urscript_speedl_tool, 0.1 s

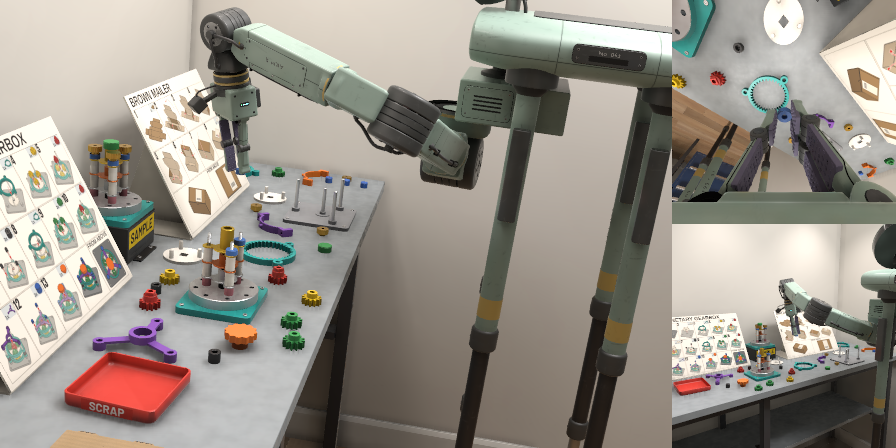R -135 421 1595, 16 98 11, -55 -1 83, 17. Base. Camera 600, 3 31 95, 99 -10 0

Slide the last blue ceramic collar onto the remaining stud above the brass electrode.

speedl(in_tool([0.148, -0.193, -0.027, 0.05, 0.00, 0.23]), a=5)
rq_move(229)
set_base([0.000, 0.000, 0.00])
